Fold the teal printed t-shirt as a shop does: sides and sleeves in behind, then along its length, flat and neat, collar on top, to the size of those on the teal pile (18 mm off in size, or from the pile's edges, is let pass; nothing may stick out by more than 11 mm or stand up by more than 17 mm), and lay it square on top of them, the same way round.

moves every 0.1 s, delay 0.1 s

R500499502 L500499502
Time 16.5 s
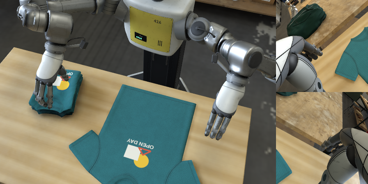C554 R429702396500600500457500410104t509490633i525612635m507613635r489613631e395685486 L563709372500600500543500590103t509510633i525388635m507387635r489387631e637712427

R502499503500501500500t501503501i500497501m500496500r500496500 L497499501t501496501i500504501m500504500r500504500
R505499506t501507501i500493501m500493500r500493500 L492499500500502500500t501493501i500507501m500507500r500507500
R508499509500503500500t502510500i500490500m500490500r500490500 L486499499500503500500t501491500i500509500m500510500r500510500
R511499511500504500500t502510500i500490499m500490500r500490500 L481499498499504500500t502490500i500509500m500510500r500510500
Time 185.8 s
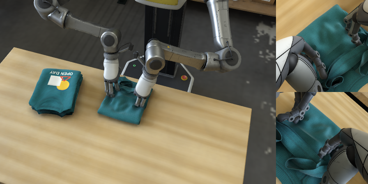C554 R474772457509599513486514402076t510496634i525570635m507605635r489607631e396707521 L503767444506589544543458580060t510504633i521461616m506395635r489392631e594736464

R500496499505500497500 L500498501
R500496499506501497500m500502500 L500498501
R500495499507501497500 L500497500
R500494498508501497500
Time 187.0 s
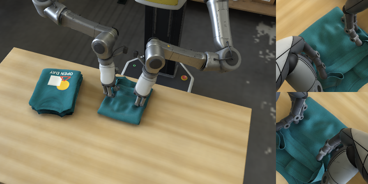C554 R474766456521590539487542410076t510496634i525570635m507607635r489607631e397698516 L503765444506589545543457580060t510504633i521461616m506393635r488392631e594735464

hold
R500499501
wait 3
Rm500492500r500492501
Rm500484500r500483501
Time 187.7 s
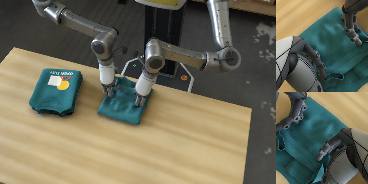C554 R474766456522589539487543411076t510496634i525570635m507607635r489607631e397698516 L503765444506589545543457580060t510504633i521461616m506393635r488392631e594735464

Rm501487501r499483501
Rm501489501r499485500
Rm500489501r500487500
Rm500488500r501488500
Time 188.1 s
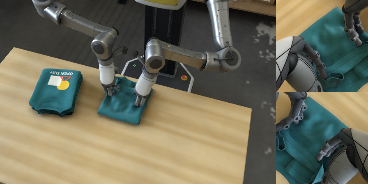C554 R474766456522589539487543411068t510496634i525570635m507589636r488586632e397698516 L503765444506589545543457580060t510504633i521461616m506393635r488392631e594735464

Rm499488500r501489500
Rm499488499r500491499
Rm500490499
Rr500497500
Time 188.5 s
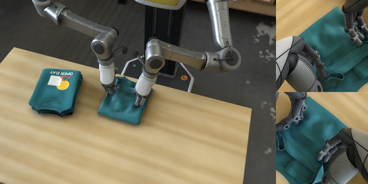C554 R474766456522589539487543411060t510496634i525570635m506573636r489572631e397698516 L503765444506589545543457580060t510504633i521461616m506393635r488392631e594735464

hold
hold
hold
Li501490508m500516500r500514501
Li501487509m501515500r500517501
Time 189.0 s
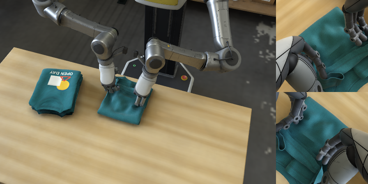C554 R474766456522589539487543411058t510496634i525570635m507569635r489570632e397698516 L503765444506589545543457580060t510504633i521461617m506394635r489393631e594735464

Li501487509m501513501r500517500
Li502486507m500511501r500515500
Li502485506m500511500r500513500
Li502487505m499512499r500512500
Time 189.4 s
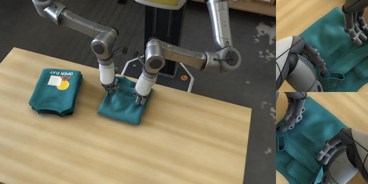C554 R474766456522589539487543411058t510496634i525570635m507569635r489570632e397698516 L503765444506589545543457580060t510504633i523442629m507414636r489416632e594735464

Li501492503m500512499r500509499
Li500495503
Li500496502
Li500497502
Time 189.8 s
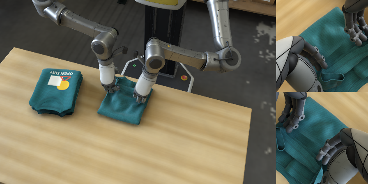C554 R474766456522589539487543411058t510496634i525570635m507569635r489570632e397698516 L503765444506589545543457580059t510504633i525430634m507427635r489427631e594735464

hold
hold
Rt498487496i499511500m499510499r500511500
Rt497480493m499512501r500516503
Rt498482493i500512500m499514502r500517502
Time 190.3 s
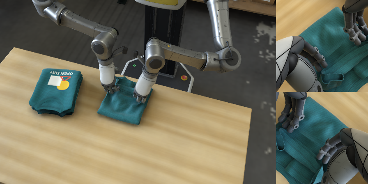C554 R474766456522589539487543411078t508484631i524578635m506577635r489580633e397698516 L503765444506589545543457580060t510504633i525428635m507428635r489427631e594735464

Rt499491496i500509500m500515502r500517501
Rm500514501r500514499
Rm500513499r500513498
Rm500512498r500511498
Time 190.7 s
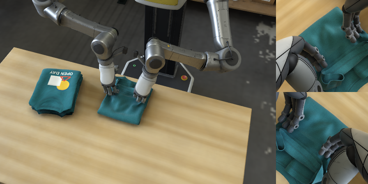C554 R474766456522589539487543411100t507475627i524587635m506595637r489600633e397698516 L503765444506589545543457580060t510504633i525428635m507428635r489427631e594735464

Rm500511498
Rr500503499
hold
hold
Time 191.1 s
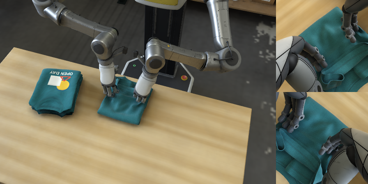C554 R474766456522589539487543411104t507475627i524587635m506606635r489606631e397698516 L503765444506589545543457580060t510504633i525428635m507428635r489427631e594735464

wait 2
Lt499510498i500489500m499489500r500488501
Lt498516496m499486502r500483502
Lt498515495i500489500m499485502r500483502
Lt499511495i500494500m500485501r500483500
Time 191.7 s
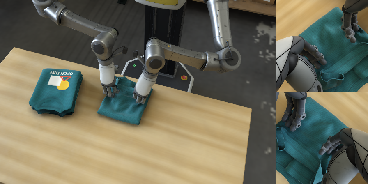C554 R474766456522589539487543411104t507475627i524587635m506606635r489606631e397698516 L503765444506589545543457580087t508519630i525417636m506414637r489411633e594735464

Lm500487500r500485499
Lm500487499r500487498
Lt500501500m500490498
Lt500500501r500497499
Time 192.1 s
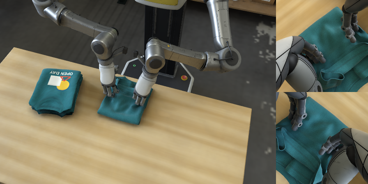C554 R474766456522589539487543411104t507475627i524587635m506606635r489606631e397698516 L503765444506589545543457580103t507525627i525414636m506397636r488394632e594735464

hold
Lt500502499
hold
hold
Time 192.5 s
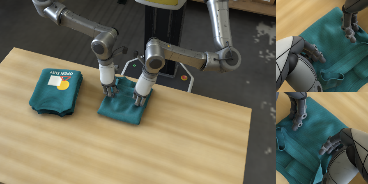C554 R474766456522589539487543411104t507475627i524587635m506606635r489606631e397698516 L503765444506589545543457580103t507525627i525414636m506394635r488394631e594735464

R500499501499499500500 L501499501499500500500
R501499502498499501500 L501499501498500500500
R501499502497499501500 L502498501497501501500
R501499503496499501500 L502498502496501501500
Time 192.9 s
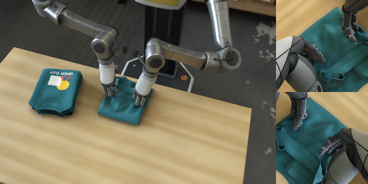C554 R474766456521590537488540409104t507475627i524587635m506606635r489606631e397698517 L503765444506590542543460581103t507525627i525414636m506394635r488394631e595735464

R501499503495499502500 L503498503495501502500
R501500503494498502500 L504499503494502502500
R501501504493498502500 L505502502493502502500
R502503504492498503500 L506504502492502503500
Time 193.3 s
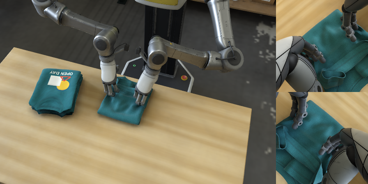C554 R474766456517594530489532406104t507475627i524587635m506606635r489606631e396700519 L504766444504594534546468583103t507525627i525414636m506394635r488394631e598736465

R502505504492499503500 L506506503491502504500
R502506504492499502500e498509505 L505507503492501504500
R502506504492499502500e498509505 L503507503493501503500
R501507504493499502500e499510505 L501507503494500502500
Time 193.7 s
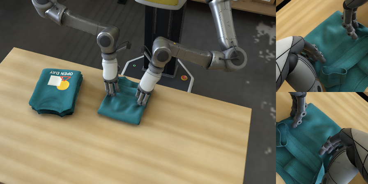C554 R474769457513597518490520402104t507475627i524587635m506606635r489606631e395704521 L506769445500597522549481585103t507525627i525414636m506394635r488393631e603740469

R501506503495500501500 L501506502495500502500
R501504502496500501500 L501505502496500502500
R501503502497500501500 L501503502497500501500
R500503502498500500500 L500502501
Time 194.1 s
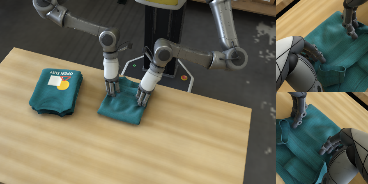C554 R475771458511599512490513401104t507475627i524587635m506606635r489606631e395707522 L506771445497599516550487586103t507525627i525414636m506394635r488393631e605742472

L500501501
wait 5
L500500501
hold
hold
Ri500493500
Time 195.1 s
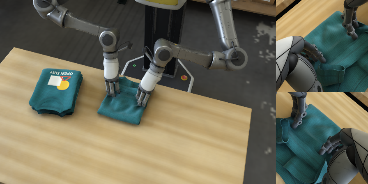C554 R475771458512599511490512401104t507475627i524587635m506607635r489606631e394708523 L506771445497599516550488586103t507525627i525414636m506395635r488393631e605742472

Ri503492502
Ri502492501
Ri501492501
Ri499490499
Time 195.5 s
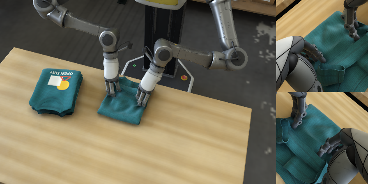C554 R475771458512599511490512401101t507475627i527577637m506607635r489606631e394708523 L506771445497599516550488586103t507525627i525414636m506395635r488393631e605742472

Ri499489499
Ri499490499
hold
hold
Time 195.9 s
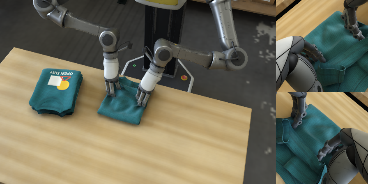C554 R475771458512599511490512401094t507475627i525565636m506607635r489606631e394708523 L506771445497599516550488586103t507525627i525414636m506394635r488393631e605742472

hold
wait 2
Li501511500
Li502508501
Li502508501
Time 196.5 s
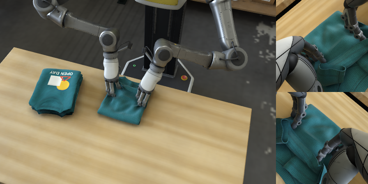C554 R475771458512599511490512401094t507475627i525564636m506607635r489606631e394708523 L506771445497599516550488586101t507525627i526421636m506395635r488393631e605742472

Li500508500
Li499510500
Li498510499
Li499508499
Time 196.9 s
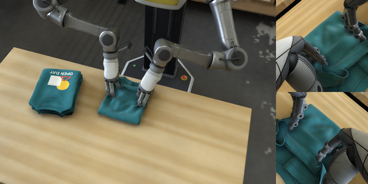C554 R475771458512599511490512401094t507475627i525564636m506607635r489606631e394708523 L506771445497599516550488586096t507525627i526431636m506395635r488393631e605742472

hold
hold
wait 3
Ri498485494
hold
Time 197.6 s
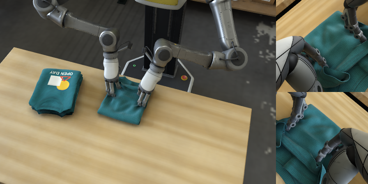C554 R475771458512599511490512401094t507475627i525563635m506607635r489606631e394708523 L506771445497599516550488586093t507525627i525436635m506395635r488393631e605742472

Ri498489494
Ri499495496
hold
hold
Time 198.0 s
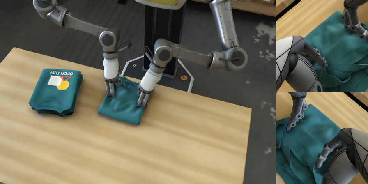C554 R475771458512599511490512401086t507475627i523548628m506607635r489606631e394708523 L506771445497599516550488586093t507525627i525436635m506395635r488393631e605742472

hold
hold
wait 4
Li498515494
hold
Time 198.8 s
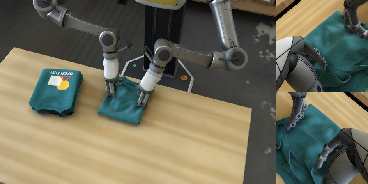C554 R475771458512599511490512401085t507475627i523547627m506607635r489606631e394708523 L506771445497599516550488586091t507525627i525440634m506395635r488393631e605742472

Li498512494
Li499506495
Li499505496
Li499504496
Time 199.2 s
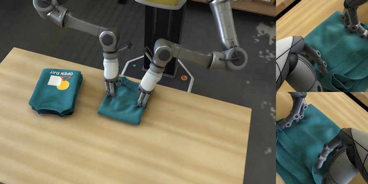C554 R475771458512599511490512401085t507475627i523547627m506607635r489606631e394708523 L506771445497599516550488586084t507525627i523454626m506394635r488393631e605742472

Li499504496
Li499503496
hold
hold
hold
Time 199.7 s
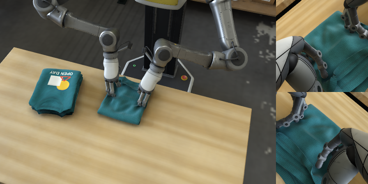C554 R475771458512599511490512401085t507475627i523547627m506607635r489606631e394708523 L506771445497599516550488586082t507525627i521458621m506394635r488393631e605742472

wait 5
R501498500 L500499500
R501497499 L499497500
R502495499 L497494500
R502493499 L497493501
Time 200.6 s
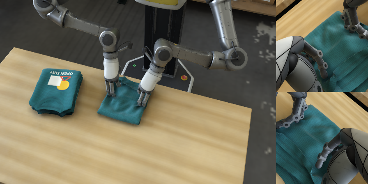C554 R475771457512599511490512401085t507475627i523547627m506606635r489606631e395707522 L506771445497599516550488586082t507525627i521458621m506395635r488393631e604742471

R502493499 L497494501
R501495500 L498495501
hold
hold
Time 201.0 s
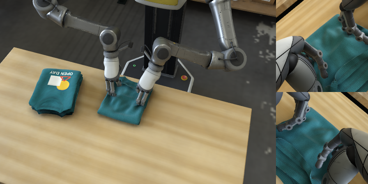C554 R475768457512599511490512401085t507475627i523547627m506606635r489606631e395706522 L505769445497599516550487586082t507525627i521458621m506394635r488393631e603741471

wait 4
Ri502515507m500488500r500489500
Ri501515507m501485500r500483501
Ri501515505m501487501r499484501
Ri501512502m501489501r500487501
